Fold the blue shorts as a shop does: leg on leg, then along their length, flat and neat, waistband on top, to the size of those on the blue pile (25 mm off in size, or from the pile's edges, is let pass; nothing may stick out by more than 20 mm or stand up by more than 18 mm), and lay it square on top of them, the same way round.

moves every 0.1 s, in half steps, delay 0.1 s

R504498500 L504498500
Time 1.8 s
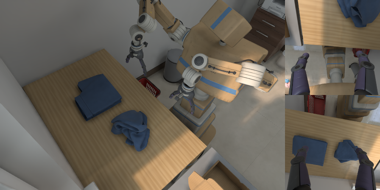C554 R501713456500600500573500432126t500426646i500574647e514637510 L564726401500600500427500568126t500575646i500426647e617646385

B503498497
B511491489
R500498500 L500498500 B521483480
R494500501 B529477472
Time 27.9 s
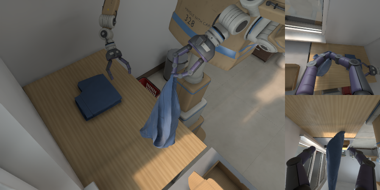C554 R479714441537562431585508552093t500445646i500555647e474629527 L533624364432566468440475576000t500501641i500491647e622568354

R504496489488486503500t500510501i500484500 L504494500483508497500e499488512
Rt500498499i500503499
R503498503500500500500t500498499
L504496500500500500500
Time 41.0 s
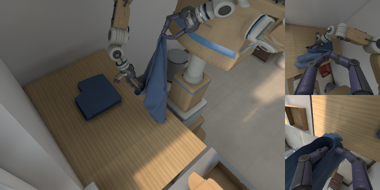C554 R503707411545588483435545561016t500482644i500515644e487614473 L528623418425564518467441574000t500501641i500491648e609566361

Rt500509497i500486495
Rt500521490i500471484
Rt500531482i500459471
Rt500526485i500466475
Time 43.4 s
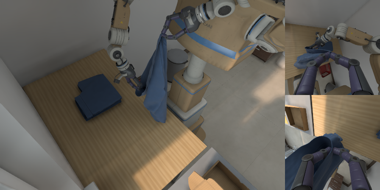C554 R503707411545588483435545561000t500491643i500506642e487614473 L528623418425564518467441574000t500501641i500491648e609566361

R478470519491504504500 L504500472495496498500
R472464522489506505500 L506502464492496497500
R471464522489506505500 L505502463492498497500
R472464522489504505500 L505502463492498497500
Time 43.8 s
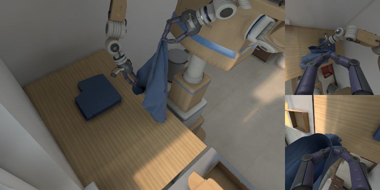C554 R498701414542588476436547561000t500491643i500506642e483610479 L528624411426566514465445575000t500501641i500491648e611566359

R474464521489504505500 L505502463493496499500
R474464521489504505500 L505502463493496499500
R472464522489504505500 L507502464494496496500
R472464522489504505500 L507502462494496496500
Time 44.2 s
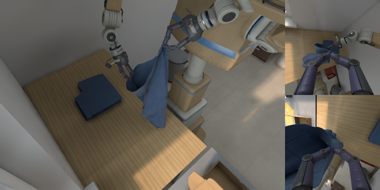C554 R492694418538587467436550559000t500491643i500506642e479605490 L528625403427568509462449577000t500501641i500491648e614568356

R472466522491504504500 L505502463493496499500
R474466521491504504500 L505504463493496499500
R475464518490506507500 L507504462492498497500
R485462511491506509500 L508512461494498496500
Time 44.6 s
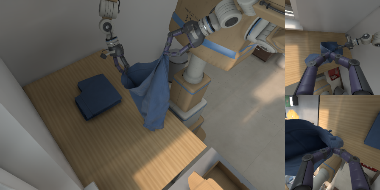C554 R485687422533585460436552557000t500491643i500506642e476601499 L529627394428569504460453578000t500501641i500491648e617570353

R495460504492506510500 L510522460494496496500
R501460502492506512500 L510526460494496496500e509516485
R503460501492508512500 L510526460494496496500e509518482
R504460498492508512500 L512526459494496496500e509520482
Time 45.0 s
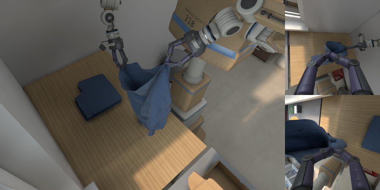C554 R483679422524585453435550557000t500491643i500506642e476597507 L530632385430571500457457579000t500501641i500491648e619574350

R502458499492506512500 L512528459494496496500e509522482
R503460501492506512500 L510528460494496496500e508522483
R503460501492506512500 L510526460494496496500e508522483
R503458501492508512500 L509526458494496496500e508522483
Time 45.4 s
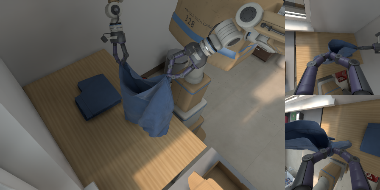C554 R483671422514584447433548557000t500491643i500506642e477592511 L532639376432573495453462580000t500501641i500491648e621578347

R503458501492508510500 L509528458496496495500e509520485
R503460501492506512500 L510528460496496495500
R502462499492506512500 L510526460494496496500
R502460499492508512500 L510526460494496496500
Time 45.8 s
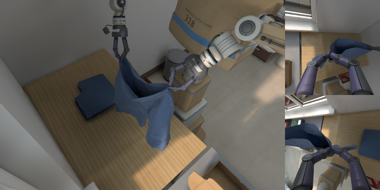C554 R483663421504581442432545558000t500491643i500506642e478588515 L534645367435575491450466580000t500501641i500491648e624582344

R503460501492508512500 L510526460494496496500
R503458501492506512500 L510526460494496496500
R503462501493506510500 L509526463
R501476502496504506500 L507516477497498499500
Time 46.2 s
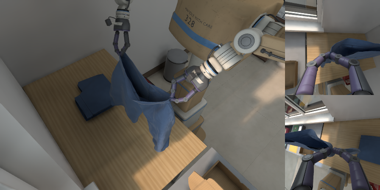C554 R482655421493577437431542559000t500491643i500506642e480584518 L536652357437577487447471580000t500501641i500491648e626587341

R503488501
hold
hold
hold
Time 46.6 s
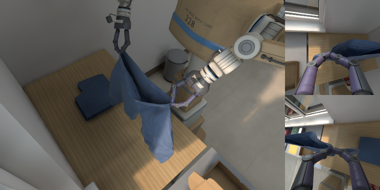C554 R482653421491577436432542560000t500491643i500506642e481583518 L536653355437577486447471580000t500501641i500491648e627589340

hold
hold
hold
hold
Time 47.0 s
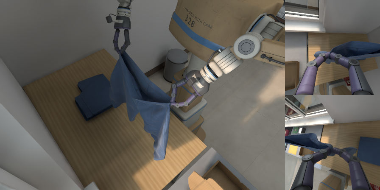C554 R482653421491577436432542560000t500491643i500506642e481583518 L536653355437577486447471580000t500501641i500491648e627589340

hold
hold
hold
hold
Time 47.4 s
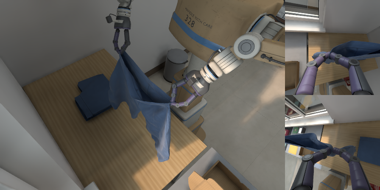C554 R482653421491577436432542560000t500491643i500506642e481583518 L536653355437577486447471580000t500501641i500491648e627589340

hold
hold
hold
hold
